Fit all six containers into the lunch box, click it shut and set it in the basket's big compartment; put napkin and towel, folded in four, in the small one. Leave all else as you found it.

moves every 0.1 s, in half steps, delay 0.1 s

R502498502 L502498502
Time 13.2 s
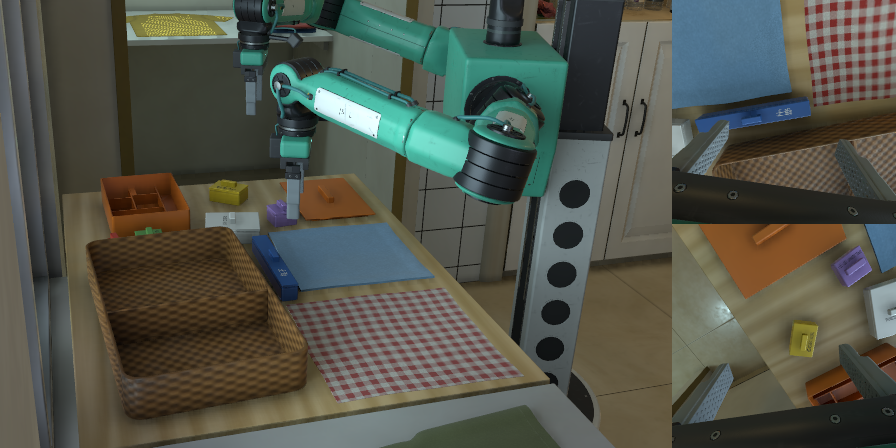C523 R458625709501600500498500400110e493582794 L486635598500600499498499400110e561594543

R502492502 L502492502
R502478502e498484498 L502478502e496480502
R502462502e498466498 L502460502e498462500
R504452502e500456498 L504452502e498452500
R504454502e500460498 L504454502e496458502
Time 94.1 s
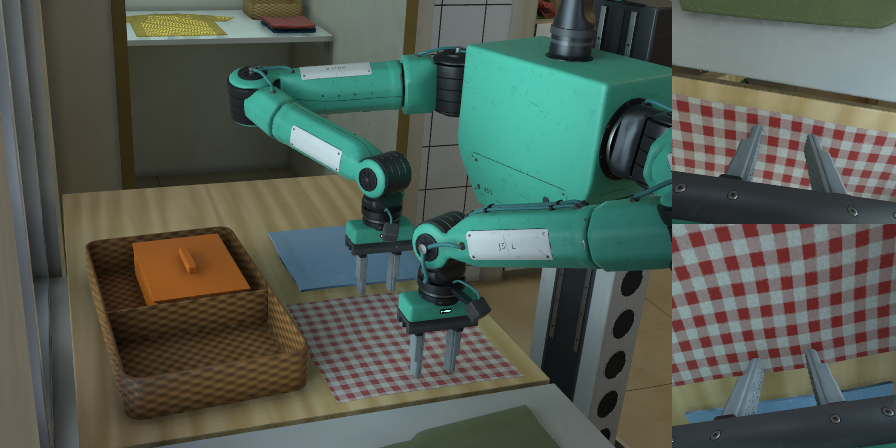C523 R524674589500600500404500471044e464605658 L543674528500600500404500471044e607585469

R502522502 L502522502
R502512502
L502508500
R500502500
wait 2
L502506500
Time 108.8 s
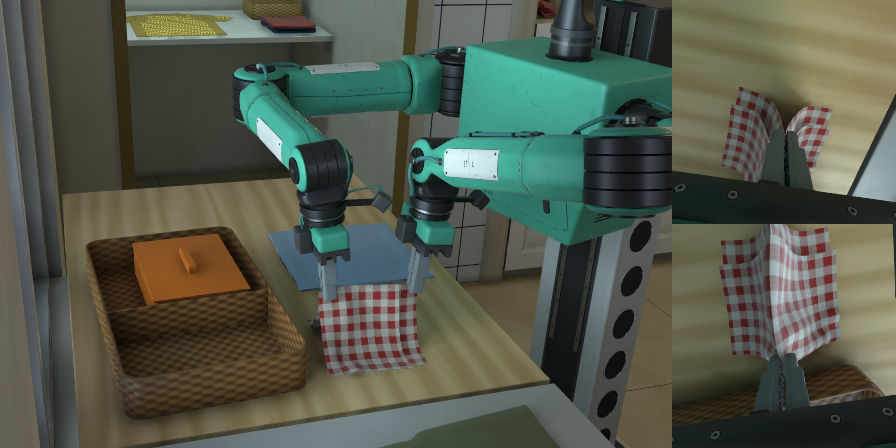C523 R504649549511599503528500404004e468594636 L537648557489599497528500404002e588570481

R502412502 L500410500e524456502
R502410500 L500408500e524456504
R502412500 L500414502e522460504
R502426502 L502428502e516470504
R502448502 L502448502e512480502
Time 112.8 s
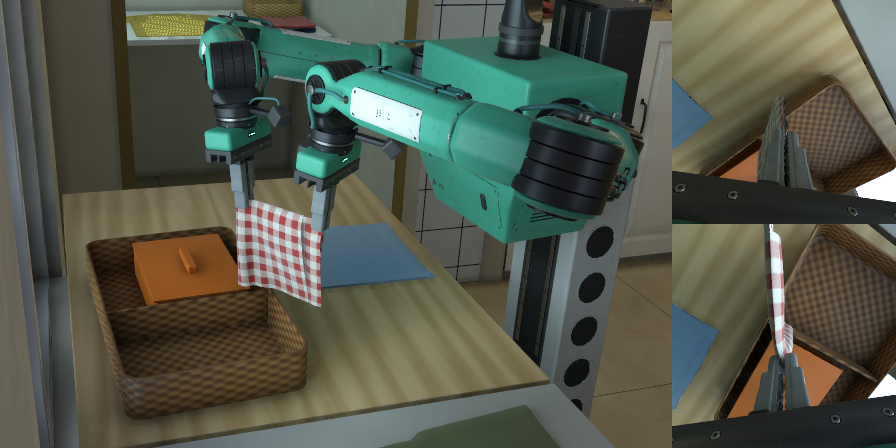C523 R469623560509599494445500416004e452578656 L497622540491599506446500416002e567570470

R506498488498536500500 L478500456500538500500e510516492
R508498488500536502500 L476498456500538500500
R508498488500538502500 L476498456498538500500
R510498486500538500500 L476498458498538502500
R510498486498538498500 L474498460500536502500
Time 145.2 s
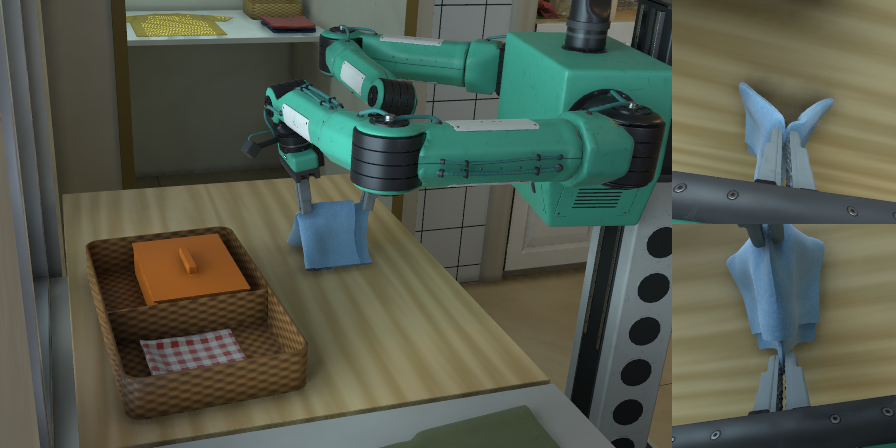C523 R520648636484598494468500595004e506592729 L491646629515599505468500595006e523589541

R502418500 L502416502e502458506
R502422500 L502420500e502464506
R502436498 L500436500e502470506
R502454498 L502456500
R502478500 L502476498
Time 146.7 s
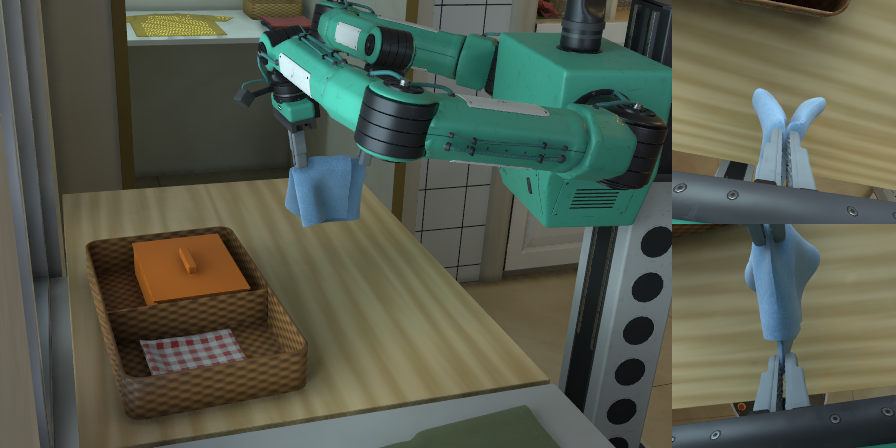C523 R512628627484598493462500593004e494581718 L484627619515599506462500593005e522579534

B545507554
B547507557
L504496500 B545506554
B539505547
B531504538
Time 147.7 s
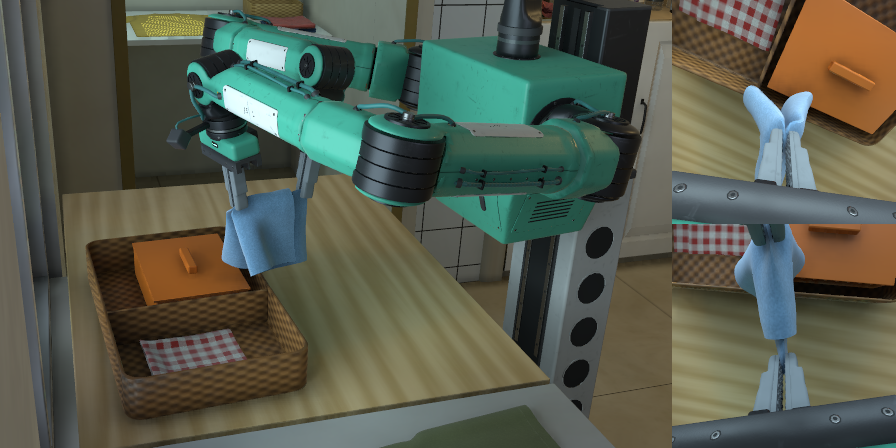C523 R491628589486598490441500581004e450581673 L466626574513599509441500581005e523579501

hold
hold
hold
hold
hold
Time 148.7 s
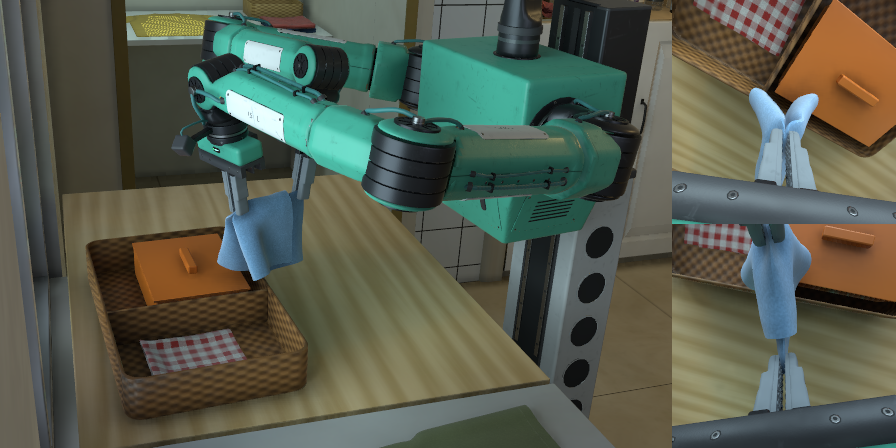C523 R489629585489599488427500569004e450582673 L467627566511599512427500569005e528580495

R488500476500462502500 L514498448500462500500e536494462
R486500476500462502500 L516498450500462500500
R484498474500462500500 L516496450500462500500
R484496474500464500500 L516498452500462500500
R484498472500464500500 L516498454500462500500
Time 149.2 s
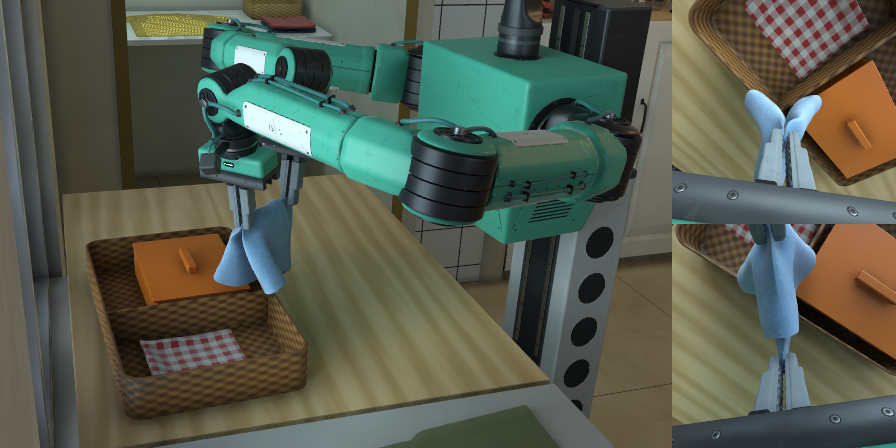C523 R484629578494599484408500539004e449585671 L470627553506599515408500538005e539579484

R484498472500462500500 L518498454498464500500
R482498470500462500500 L518498456498464500500
R482498470500462502500 L518498458500462500500e534496476
R480498468500462502500 L518498460500462500500e536496476
R482498466500464500500 L518498462500464500500e538498476
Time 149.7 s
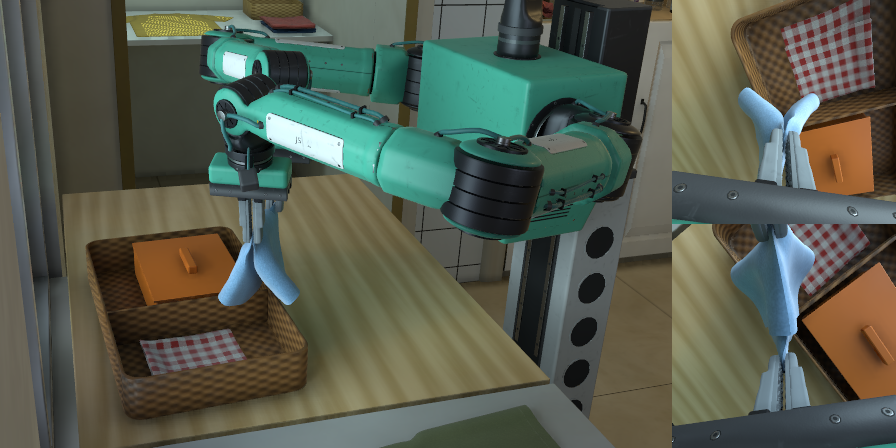C523 R479629569499599483400500504004e449587666 L475627540500599516400500504005e550578476

R480498464500464500500 L518498462500464500500
R480498464498462500500 L518496462500462498500
R482498464498462500500 L520498464500462498500
R482498464500464502500 L520498468498464500500
R482496462500464502500 L518498470498466500500
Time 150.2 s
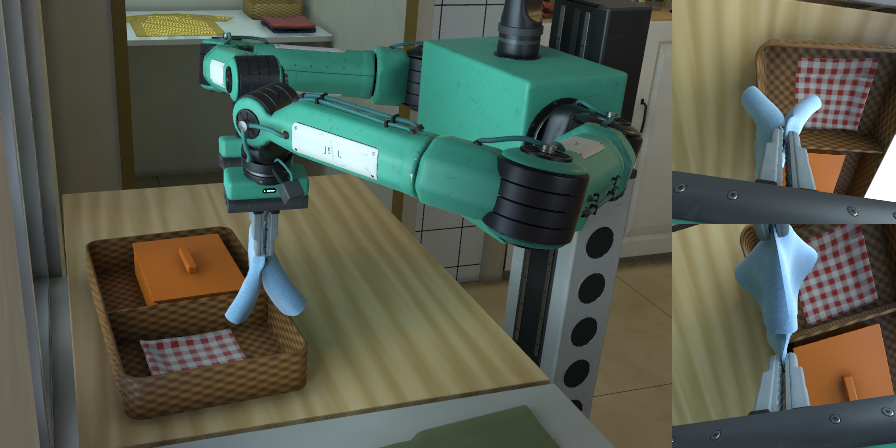C523 R473629559506599484405501469004e450589657 L479627530495599515405500469005e561578470

R484498466500468500500 L514498474500470500500
R490498482498482500500 L508498486500480500500e514496494
R498498496 Le502494500
hold
hold
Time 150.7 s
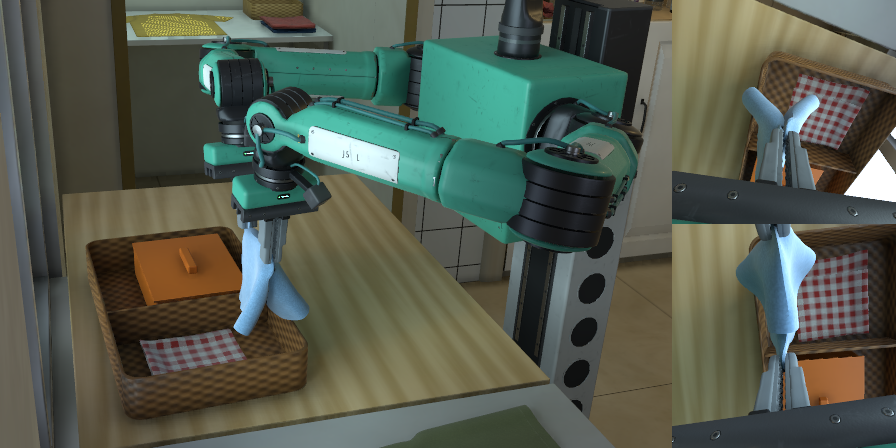C523 R471629554508598484411500455004e451590653 L481627526493599514411500455005e565577469

hold
hold
L502498502
hold
hold
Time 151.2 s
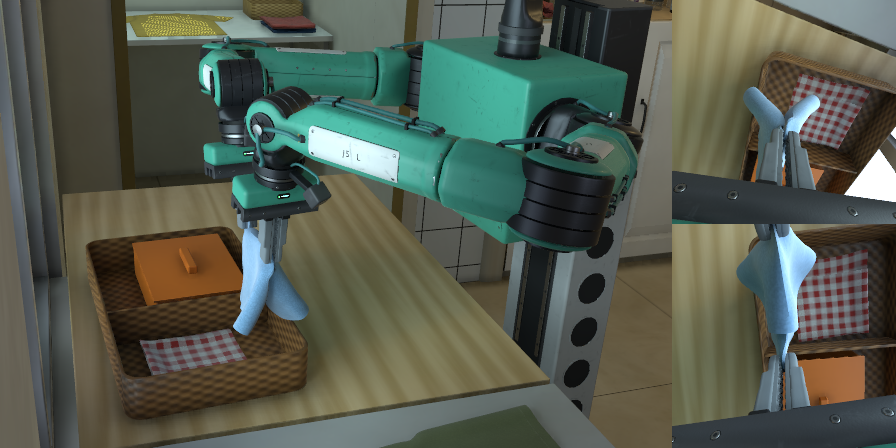C523 R471629554508598484410500455004e451590653 L481627526493599514411500455005e565577468

hold
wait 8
R496516500 L496516500
R492538498500498500500 L492538498
R488554496 L488554496
R484560496 L486562494
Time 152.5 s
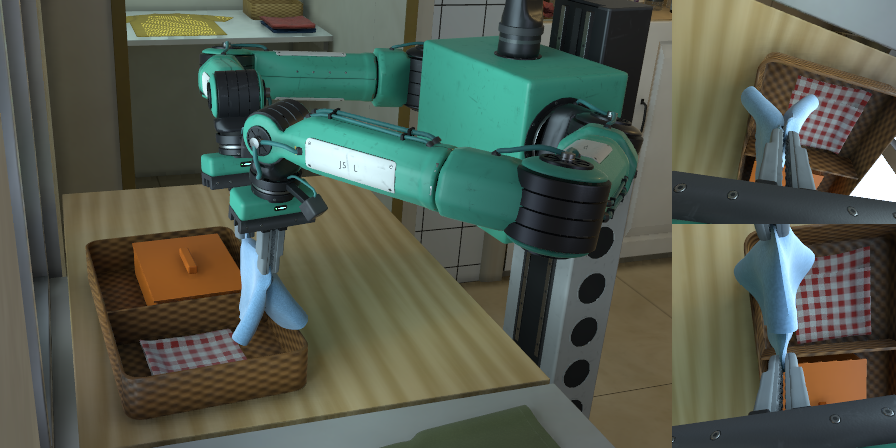C523 R469636553508598485411501455004e451594653 L479634525493599515411500455005e563581468

R484562496 L486562496e484526504
R482558496 L484556496e482522506
R476544494 L476544492e478522508
R466532490 L466534486e476516510
R456524484 L458524484
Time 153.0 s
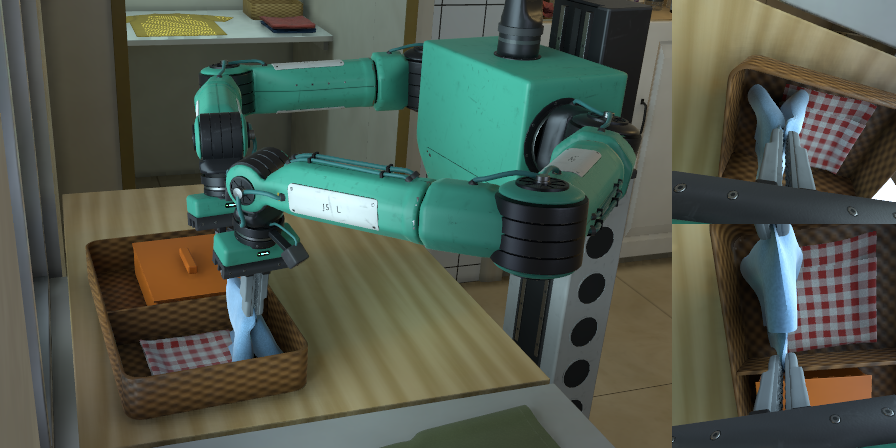C523 R462650550508598485411501455004e451601652 L473649523493599515411500455005e559587470

R448518482 L450518482
R446518481 L448518480
R448522482500500502500 L448524480
R450528482 L450528482
R452532484 L452532482
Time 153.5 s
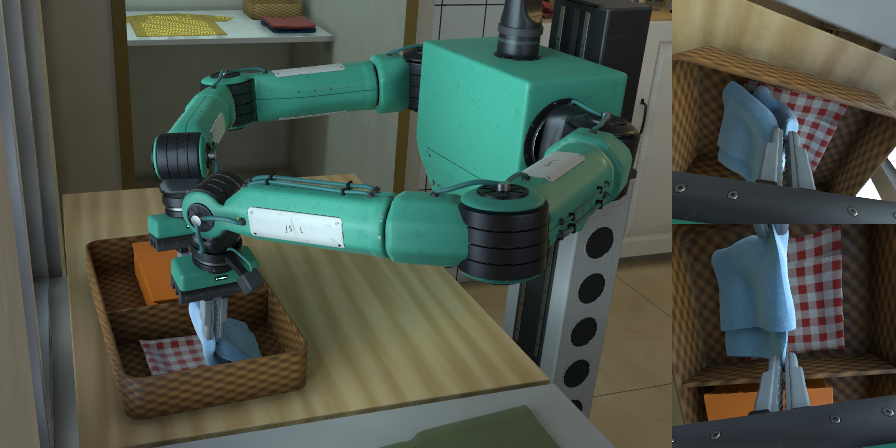C523 R448657544508599485411501455004e453604646 L458655517493599515411501455005e549592475

R458530488 L460530484
R466526488 L468526488e472512520
R472524490 L472524490
R474524492 L474524490
R476524492 L476524490
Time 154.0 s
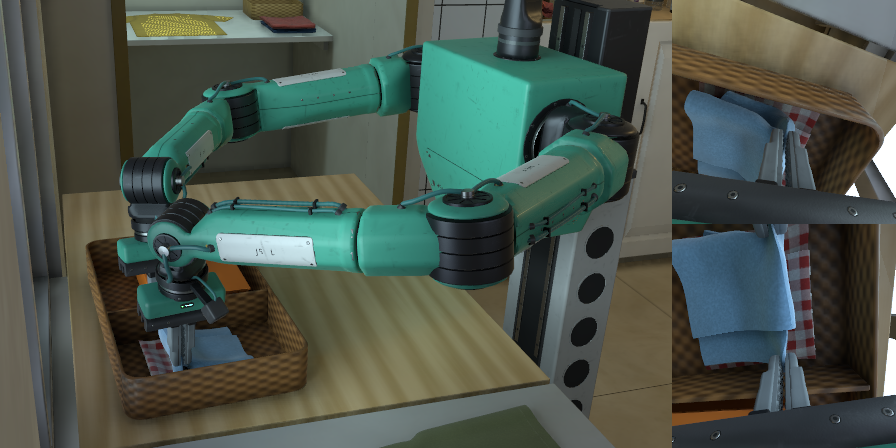C523 R438665541508598485411500455004e455608640 L449664513493599515411501455005e542596480

R480520494 L480520494
R490510498 L490510496
R498500502 L498500500
hold
L502498502498500500500
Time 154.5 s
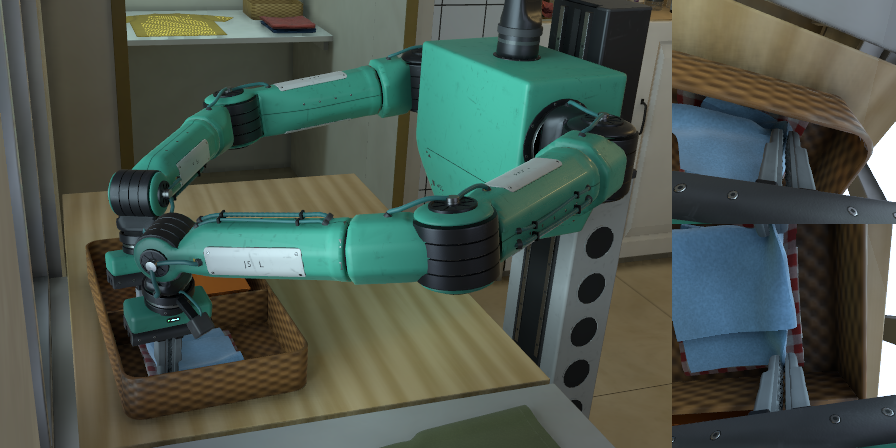C523 R435668540508598485411500455004e456609638 L446666512493599515411500455004e540598481

R500498502
hold
hold
R500496502
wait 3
R500498502500500500524 L500498502500500500524
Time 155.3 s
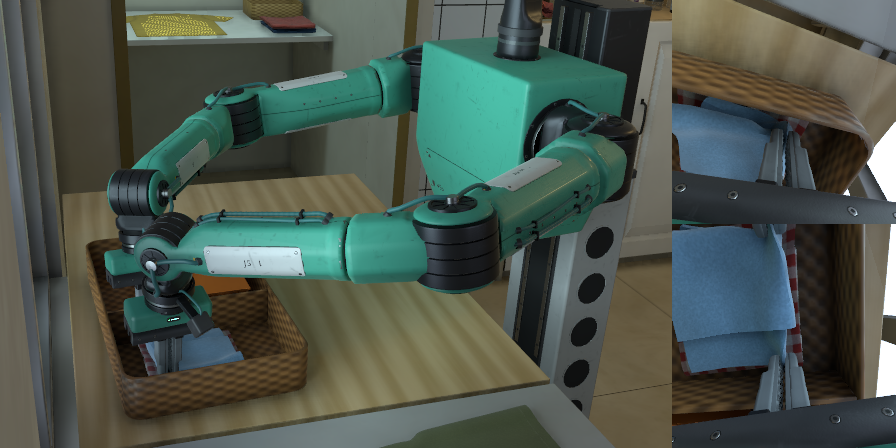C523 R435668539508598485411500455004e456609638 L446667512493599515411500455004e540598481

hold
hold
L502498502
R494498500 L494498498
R480496494 L480496492
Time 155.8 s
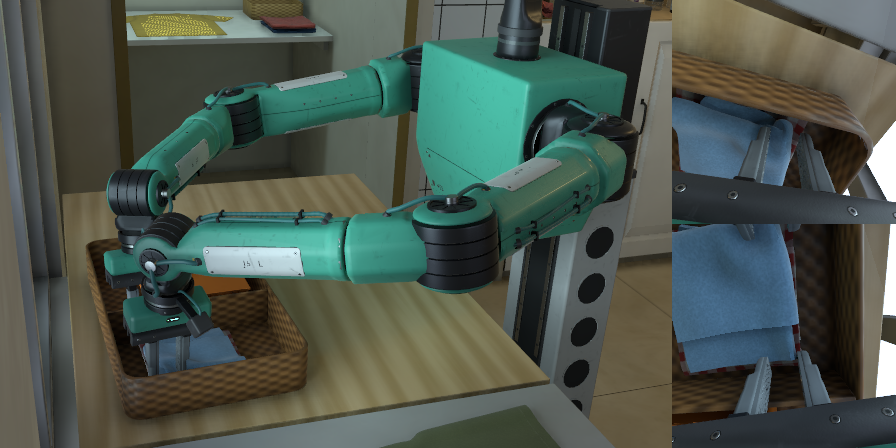C523 R434668539508598485411500455028e456609638 L445666512493599515411500455028e539598482

R476490492 L476490492
R484478494 L482480496
R494458500 L492458500
R502434504e500486494 L502434502e498468502
R514426512500500500540e494462508 L516426506500500502540e506462494
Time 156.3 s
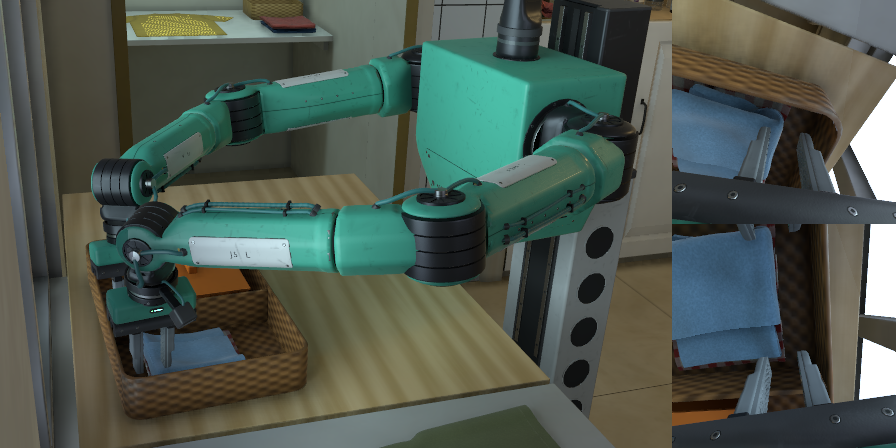C523 R430660538508598485411500455028e457606635 L441658510493599515411500455028e537594484

R524436524500500500540 L530436512500500500540
R538448540500500502540 L552450518500500500540
R551458558500500500531 L570458525500500500526
R559458569 L584462529e558478463
R563460573 L592462533e556476467
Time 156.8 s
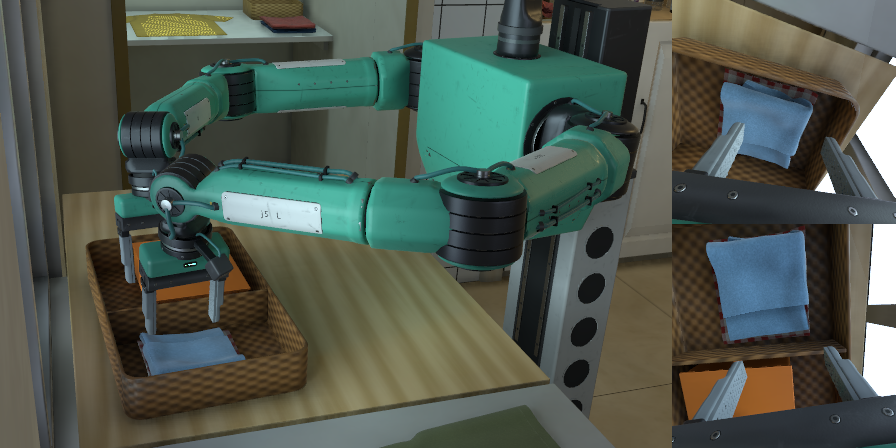C523 R441646550507599484411499455080e451598651 L456645515492599514411499455080e549586475

R565460575 L594462533e558482469
R565460573 L592462531e556484473
R565460571 L592462531e554484477
R563462571 L590464531e554486479
R553468561 L576470527
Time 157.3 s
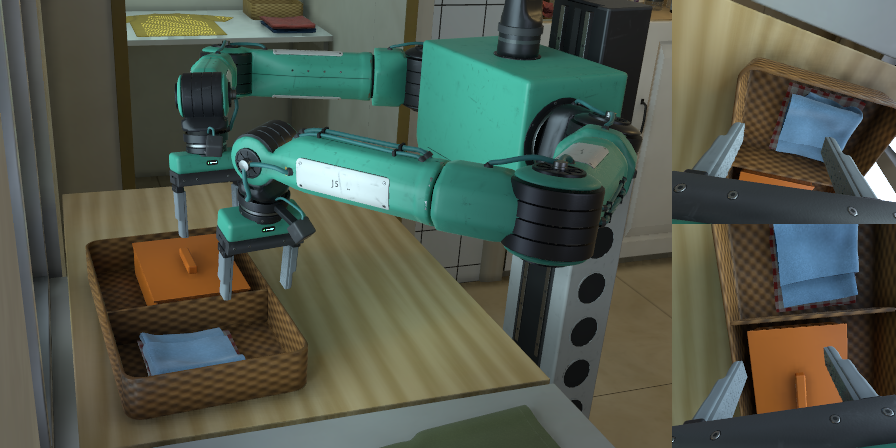C523 R458635569507599484411499455080e449593670 L481635523492599514411499455080e567581467

R540476544 L554478521
R522486526 L530486512
R510494510 L512494504
L504498502
hold
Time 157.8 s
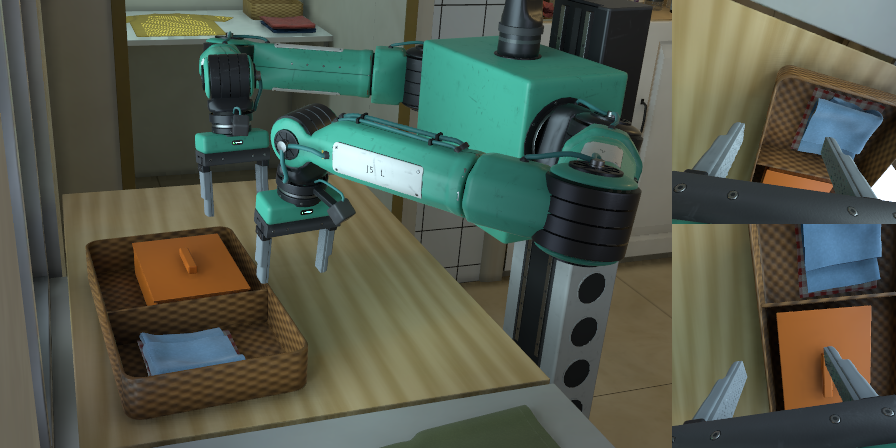C523 R464632575508599485411500455080e449592675 L489632525493599514411500455080e571580466

hold
hold
hold
hold
hold
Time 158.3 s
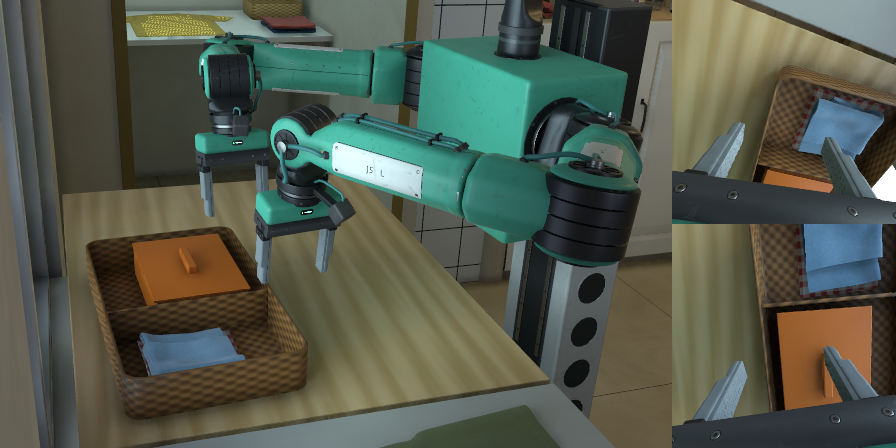C523 R464632575508599485411500455080e449592675 L489632525493599514411500455080e571580466

hold
hold
hold
hold
hold
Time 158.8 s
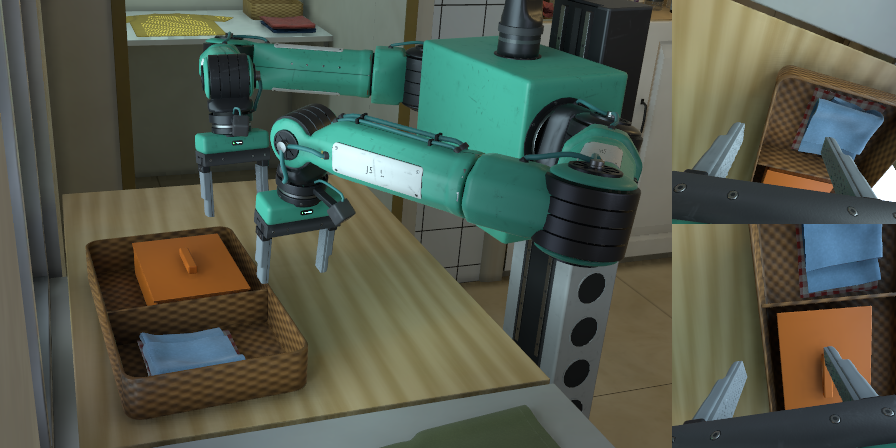C523 R464632575508599485411500455080e449592675 L489632525493599514411500455080e571580466

done
